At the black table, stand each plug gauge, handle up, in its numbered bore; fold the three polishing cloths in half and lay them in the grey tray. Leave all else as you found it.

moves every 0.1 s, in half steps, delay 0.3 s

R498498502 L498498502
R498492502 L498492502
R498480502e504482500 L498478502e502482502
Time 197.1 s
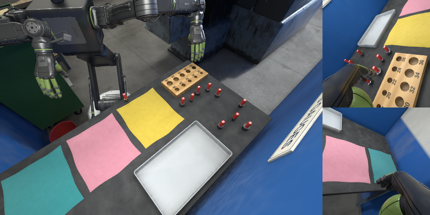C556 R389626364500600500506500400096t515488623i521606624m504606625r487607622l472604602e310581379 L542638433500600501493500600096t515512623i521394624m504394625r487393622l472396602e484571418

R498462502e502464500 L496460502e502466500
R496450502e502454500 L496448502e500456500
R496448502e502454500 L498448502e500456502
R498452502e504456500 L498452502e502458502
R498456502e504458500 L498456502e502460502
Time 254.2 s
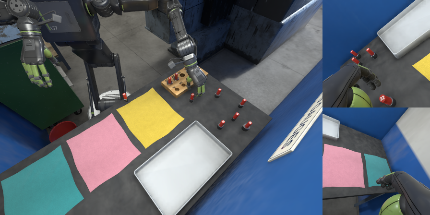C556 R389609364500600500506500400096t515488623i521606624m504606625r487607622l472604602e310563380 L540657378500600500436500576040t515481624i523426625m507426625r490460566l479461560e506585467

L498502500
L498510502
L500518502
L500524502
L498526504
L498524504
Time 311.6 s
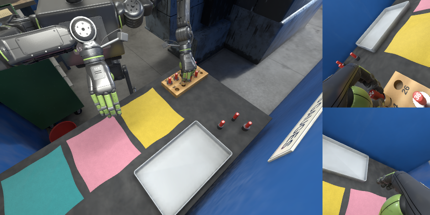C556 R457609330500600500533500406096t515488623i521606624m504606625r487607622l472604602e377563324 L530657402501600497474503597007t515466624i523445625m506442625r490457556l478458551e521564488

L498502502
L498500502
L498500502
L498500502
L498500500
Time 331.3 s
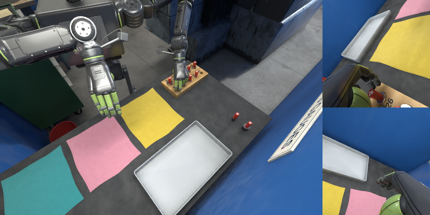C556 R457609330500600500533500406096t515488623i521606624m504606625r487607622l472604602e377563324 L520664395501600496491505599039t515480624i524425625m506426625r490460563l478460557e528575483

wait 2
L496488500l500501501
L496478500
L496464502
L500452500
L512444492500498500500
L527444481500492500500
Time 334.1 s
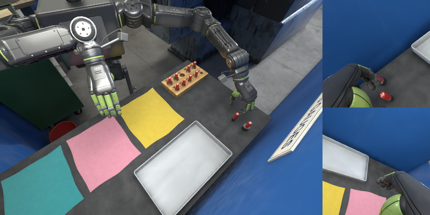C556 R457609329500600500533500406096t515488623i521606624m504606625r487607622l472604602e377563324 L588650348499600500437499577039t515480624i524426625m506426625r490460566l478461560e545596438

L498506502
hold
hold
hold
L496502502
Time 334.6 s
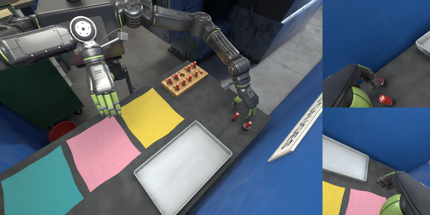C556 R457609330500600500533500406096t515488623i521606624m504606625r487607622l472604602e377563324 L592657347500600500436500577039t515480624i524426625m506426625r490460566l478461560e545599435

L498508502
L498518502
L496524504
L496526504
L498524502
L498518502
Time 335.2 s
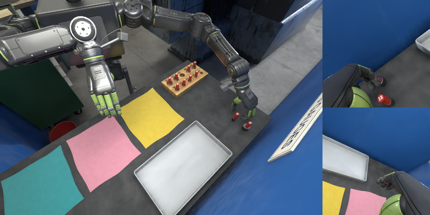C556 R457609330500600500533500406096t515488623i521606624m504606625r487607622l472604602e377563324 L592660347500600500436500577039t515480624i524426625m506426625r490460566l478461560e544600434

L496510502
hold
hold
L498496502
hold
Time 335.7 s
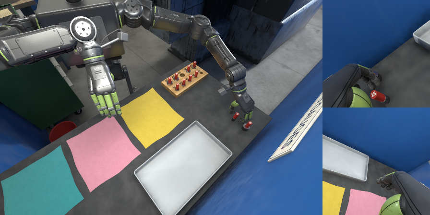C556 R457609330500600500533500406096t515488623i521606624m504606625r487607622l472604602e377563324 L592666347500600500436500577039t515480624i524426625m506426625r490460566l478461560e544602434

Lt500496500i500504500m500504500
hold
Li500504500m500504500
Lt500497500i500504500m500504500
Lt500497500i500504500m500504500
Lt500497500i500504500m500504500
Lt500497500i500504500m500504500
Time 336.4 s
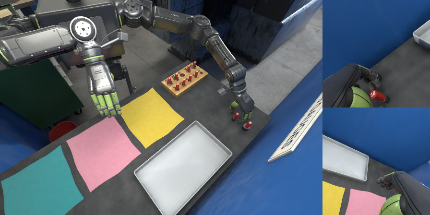C556 R457609330500600500533500406096t515488623i521606624m504606625r487607622l472604602e377563324 L592666347500600500436500577031t515476624i524430625m506430625r490460566l478461560e544602434

Lt500497500i500504500m500504500
Lt500497500i500504500m500504500
Lt500496500i500504500m500504500
Lt500496500i500504500m500504500
Lt500496500i500504500m500505500
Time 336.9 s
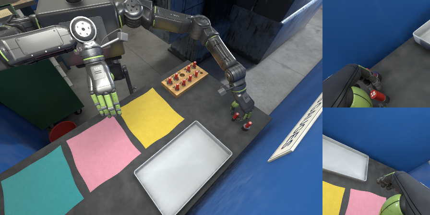C556 R457609330500600500533500406096t515488623i521606624m504606625r487607622l472604602e377563324 L592666347500600500436500577021t515472624i524437625m506437625r490460566l478461560e544602434

Lt500496500i500504500m500505500
Lt500501500i500504500m500499500
Li500505500m500499500
Lt500496499i499501500m500503499
Lt501487497i499503499m500507498r500500498l501499498
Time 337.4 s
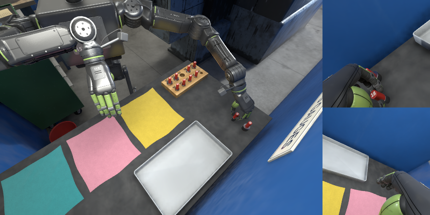C556 R457609330500600500533500406096t515488623i521606624m504606625r487607622l472604602e377563324 L592666347500600500436500577011t515469625i524442625m506442626r490460566l478461560e544602434

Lt501486496i499503498r500500497
Lt501486496i499505498m499507497l501500497
Lt501486496r500500497l501500497
Li498506498m499508496r500500497
Lr500500497l500500498
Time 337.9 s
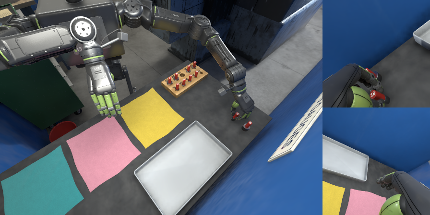C556 R457609330500600500533500406096t515488623i521606624m504606625r487607622l472604602e377563324 L592666347500600500436500577009t515467624i524444625m507442626r490460564l479460558e544602434

Lr500500497l500500498
L498494502
L498488502r500499497l500499498
L498476500
L496460500
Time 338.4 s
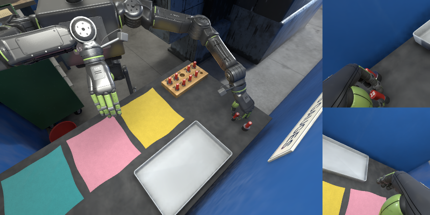C556 R457609330500600500533500406096t515488623i521606624m504606625r487607622l472604602e377563324 L592666347500600500436500577009t515467624i523444625m506442625r490460560l479460554e544602434

L496446502t500487496r500499498l500499498
L496432502t500485495i499507497m500509496
L496422506t501483494
L487424526t501481493i499508496m500510495r499498499l500499500
L479438549500502500500i498508497
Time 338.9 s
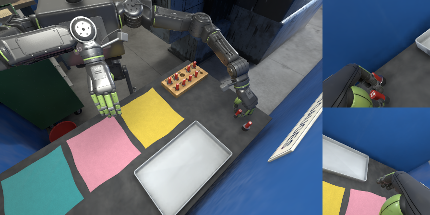C556 R457609330500600500533500406096t515488623i521606624m504606625r487607622l472604602e377563324 L592657347500600500436500577009t515467624i523444625m506442625r490459557l478459552e544600435

L472464571m499511495
L466486587498502500500
L463498591498504500500
L463498591
L463498589500502500500
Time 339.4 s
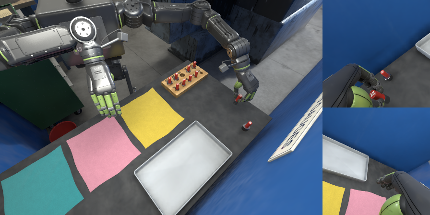C556 R457609330500600500533500406096t515488623i521606624m504606625r487607622l472604602e377563324 L587643359501600500437501577008t515466624i523444625m506442625r490457556l478458551e545592447

L463498589500504500500e464450573
L463498591
L463496591498502500500
L463498591500504500500
L465498591
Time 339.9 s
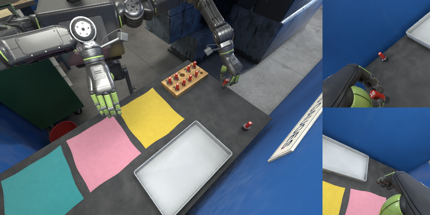C556 R457609330500600500533500406096t515488623i521606624m504606625r487607622l472604602e377563324 L578643384502600499439502579008t515466624i523444625m506442625r490457556l478458551e537576470

L465498589500502500500
L463496589498502500500t500482494e439470550
L463496589500504500500e435480552
L465502589e435492550
L472522571500502500500
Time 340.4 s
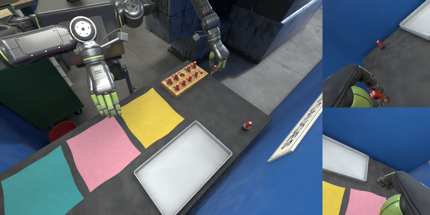C556 R457609330500600500533500406096t515488623i521606624m504606625r487607622l472604602e377563324 L568643408502600498441503581008t515466624i523444625m506442625r490457556l478458551e522562487

L481540549
L489546524
L496544506
L498532498t500485495i499506498m500510495
L498518498t500488496i499505498m500509496
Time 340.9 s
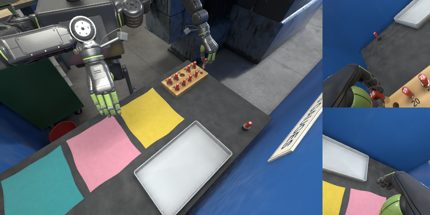C556 R457609330500600500533500406096t515488623i521606624m504606625r487607622l472604602e377563324 L561649427502600497442504582008t515466624i523444625m506442625r490457556l478458551e508561498

L496506500
hold
Li499504498
hold
hold
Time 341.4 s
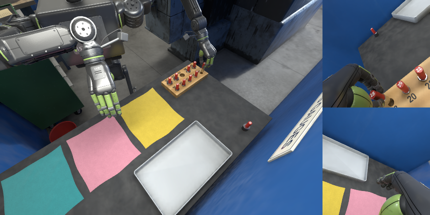C556 R457609330500600500533500406096t515488623i521606624m504606625r487607622l472604602e377563324 L561656427502600497443504582009t515467624i523444625m506442625r490457556l478458551e511562496

hold
hold
L498498498
hold
hold
hold
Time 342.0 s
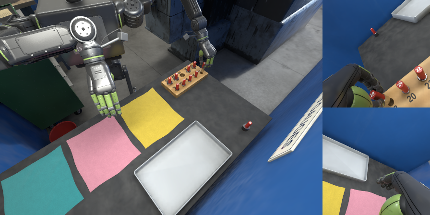C556 R457609330500600500533500406096t515488623i521606624m504606625r487607622l472604602e377563324 L561656427502600497443503582009t515467624i523444625m506442625r490457556l478458551e511562496

L496498500
L494500500
L494502500502500498500
L494504500
L492506500502500498500
L492506500502500498500
L494504502502500498500t500487496m499510495
